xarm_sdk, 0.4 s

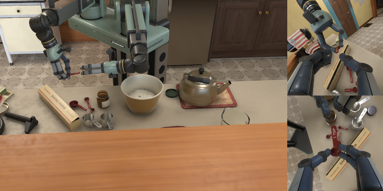R 557 240 171, -17 26 -95, 85 53 0, 18, tips 0 -18 145, 12 17 146, -12 18 146. L 510 320 200, 54 -81 -23, -74 -32 -59, 20, tips 0 19 145, 12 -18 147, -12 -18 147. Camera 1155 1197 895, -60 -51 -61, -65 76 1
right.set_servo_cartesian([556.8, 240.1, 171.1, -180.0, -18.2, 122.0])
right.set_gripper_position(124)
right.move_thumb(0.0, -18.4, 145.1)
right.move_index(11.5, 16.7, 146.4)
right.move_middle(-11.5, 17.6, 146.3)
left.set_servo_cartesian([509.6, 320.1, 200.4, -111.3, -50.8, -129.8])
left.set_gripper_position(134)
left.move_thumb(0.0, 19.0, 145.3)
left.move_index(11.5, -17.7, 146.7)
left.move_middle(-11.5, -18.1, 146.8)

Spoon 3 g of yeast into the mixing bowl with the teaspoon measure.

right.set_servo_cartesian([556.8, 240.4, 171.0, -180.0, -18.2, 122.0])
right.set_gripper_position(24)
right.move_thumb(0.0, -11.8, 143.0)
right.move_index(11.5, 11.2, 144.6)
right.move_middle(-11.5, 13.2, 145.0)
left.set_servo_cartesian([523.0, 298.6, 179.5, -102.8, -52.9, -135.7])
left.set_gripper_position(138)
left.move_thumb(0.0, 19.3, 145.3)
left.move_index(11.5, -18.0, 146.8)
left.move_middle(-11.5, -18.4, 147.0)
